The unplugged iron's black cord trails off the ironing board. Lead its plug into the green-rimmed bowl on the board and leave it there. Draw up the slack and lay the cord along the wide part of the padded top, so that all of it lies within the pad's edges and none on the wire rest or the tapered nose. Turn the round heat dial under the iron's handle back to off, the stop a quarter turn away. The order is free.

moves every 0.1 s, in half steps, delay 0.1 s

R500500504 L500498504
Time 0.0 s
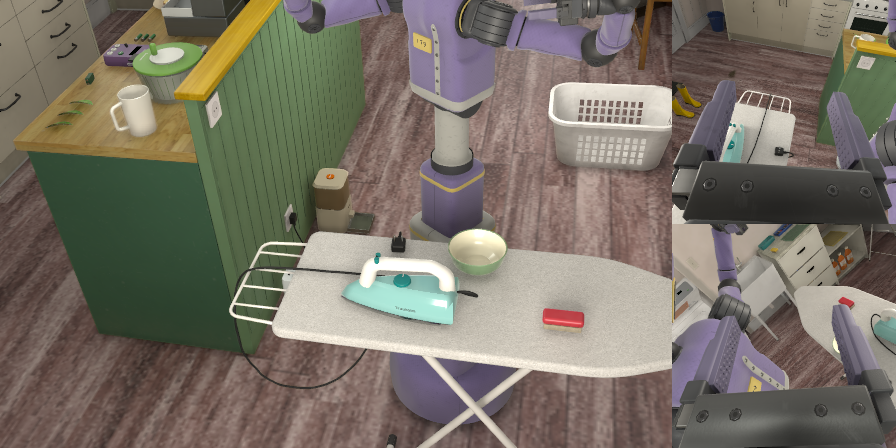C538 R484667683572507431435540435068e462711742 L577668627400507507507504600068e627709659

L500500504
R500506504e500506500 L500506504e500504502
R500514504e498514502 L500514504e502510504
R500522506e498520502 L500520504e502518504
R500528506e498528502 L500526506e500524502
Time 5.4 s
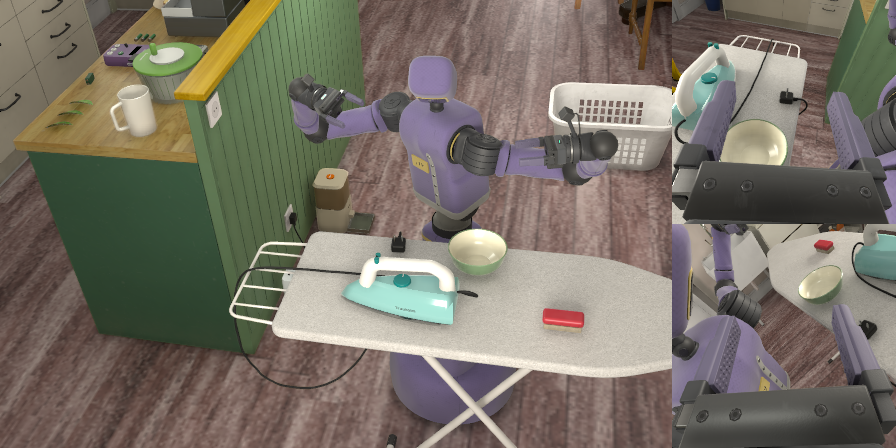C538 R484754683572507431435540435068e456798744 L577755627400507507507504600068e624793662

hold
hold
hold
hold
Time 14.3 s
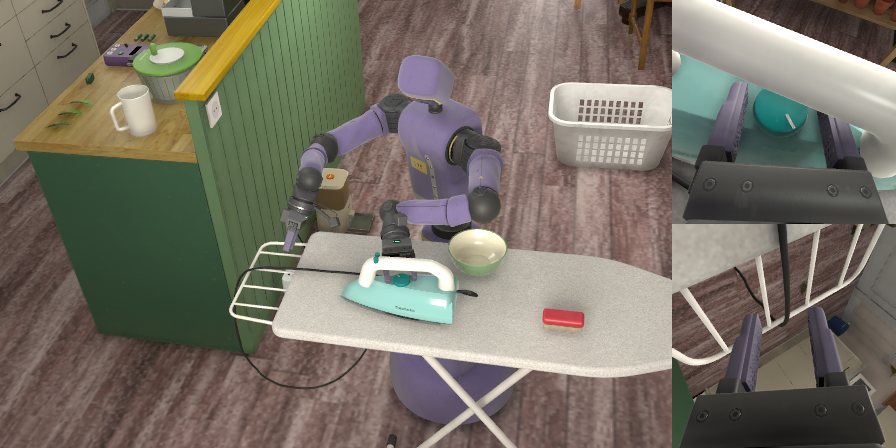C538 R436820634463580454489446416034e462794711 L506809586500534406400500500051e560782617

L497498504500550500500
L497498504500550500500
L498498505500550500500
L498498505500542500500
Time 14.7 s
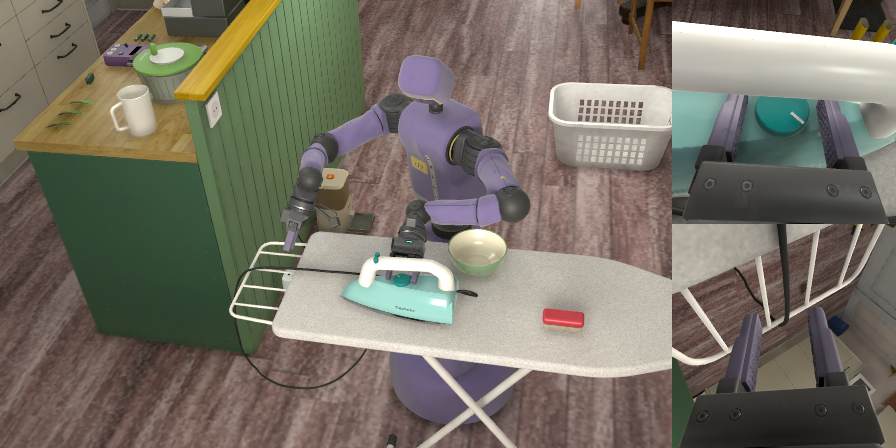C538 R437820634463580454489446416034e462794711 L506809586465534413407500537051e577783618

L498498505500532500492
L500498504500518500500
hold
L499498503500500500492
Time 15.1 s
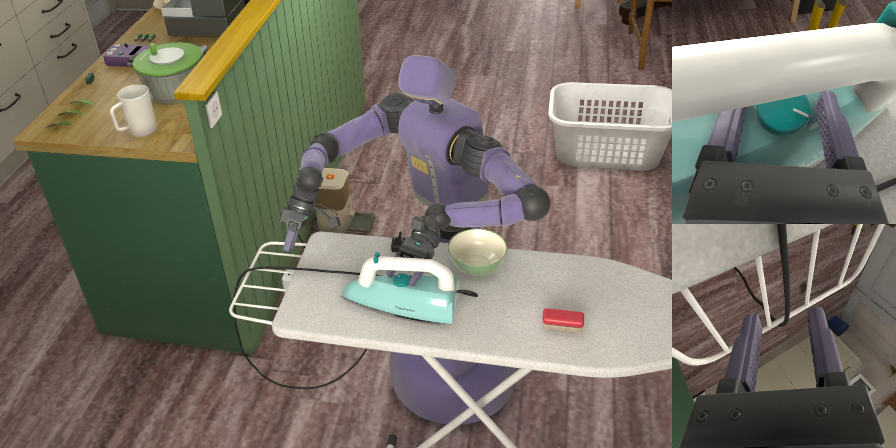C538 R437820634463580454489446416034e462794711 L506809586445534424419500559044e587786621

hold
L501498502498500501492
hold
hold
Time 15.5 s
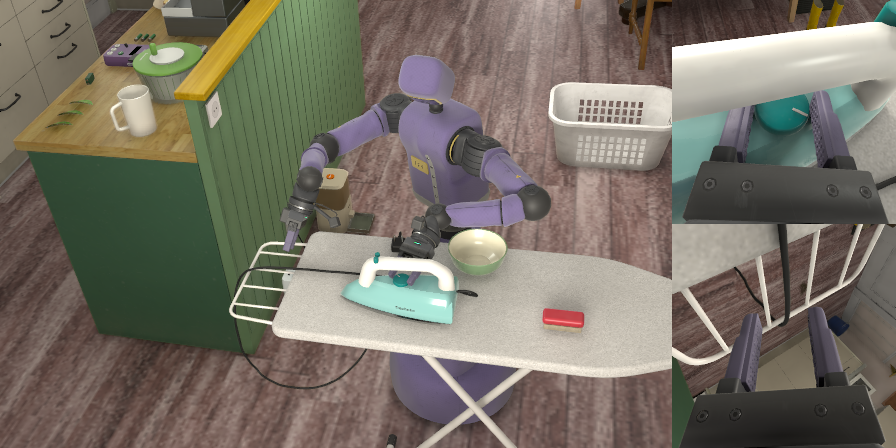C538 R437820634463580454489446416034e462794711 L505809586445534424419500559040e588786621

hold
hold
L501498502500490500500
L501498502500478500500e462488485
L501498502500470500500
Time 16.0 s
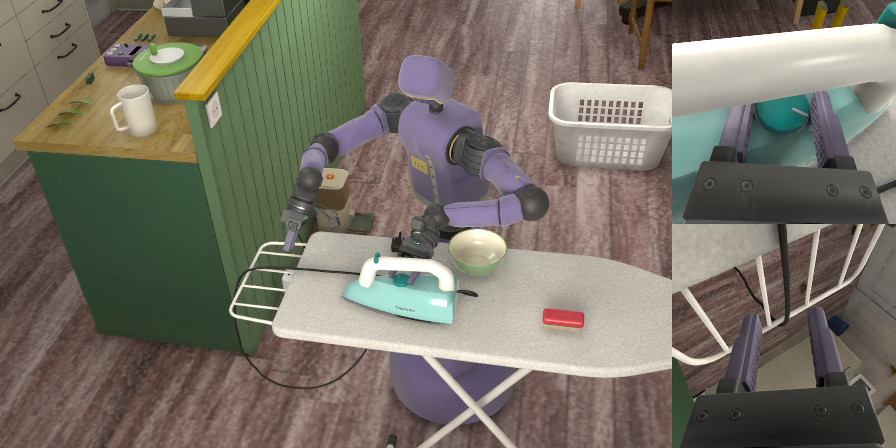C538 R437820634463580454489446416034e462794711 L506809586451534420415500552040e584785620

L501498502500464500500
L501498502500460500500
L501498502500460500500
L501498502500462500500e428490495
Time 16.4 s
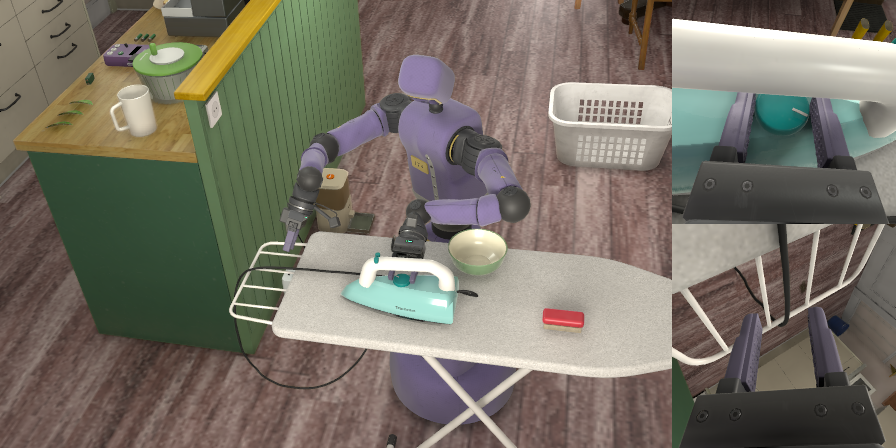C538 R437820634463580454489446416034e462794711 L506809586473534410404500528040e575783618

L501500502500462500500
L502500504500460500500e430486503
Re503498496 L502500504499462498500e431478509
L502500504499468498500e439480512
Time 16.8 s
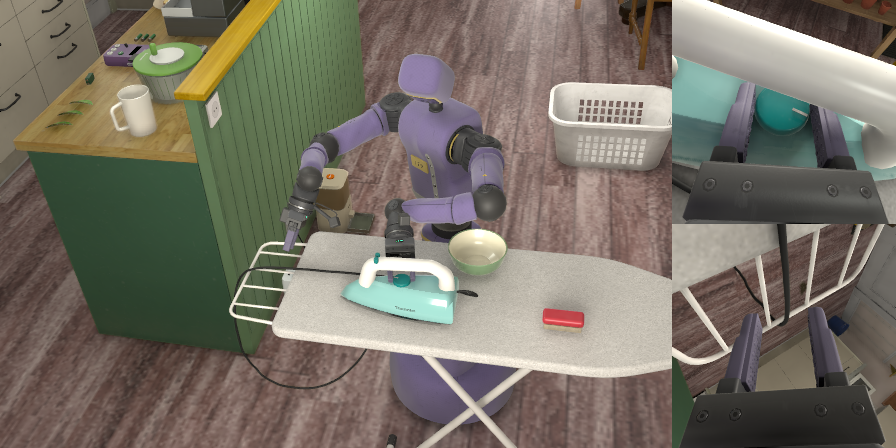C538 R437820634463580454489446416034e462794711 L507809586501534406400499498040e561780617

L502500504501476497500
L500500504502486499500e470492508
hold
hold
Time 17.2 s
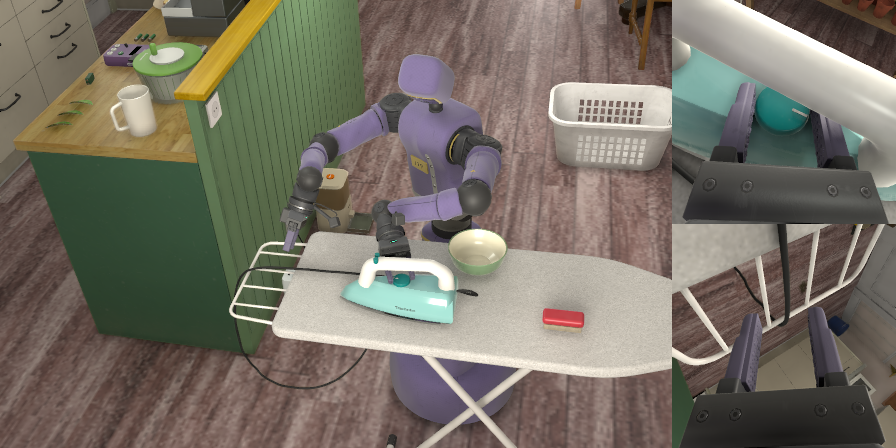C538 R437820634463580454489446416034e462793711 L507809586515534407401500484040e552777619

hold
L502500504500500500514
hold
hold
hold
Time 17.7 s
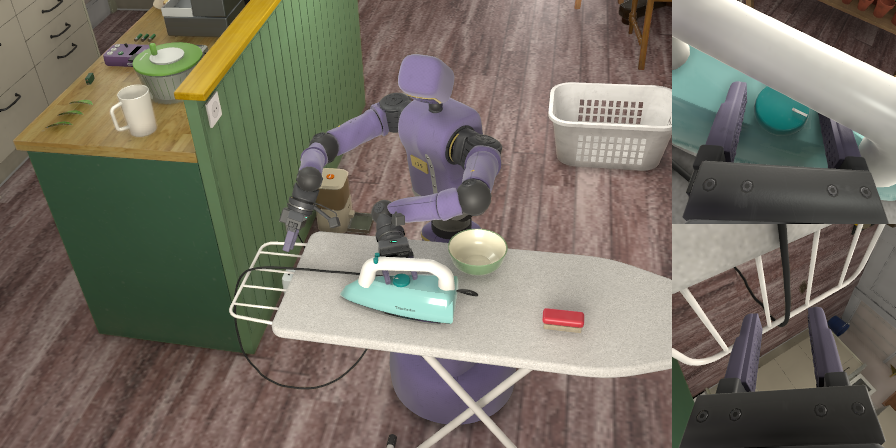C538 R436820634463580454489446416034e462793711 L507809586515534407401500484054e553777619

L502498504
hold
L500498504
L499494512
L499490521500502500500e489488505
L498484537502506499500e493472508
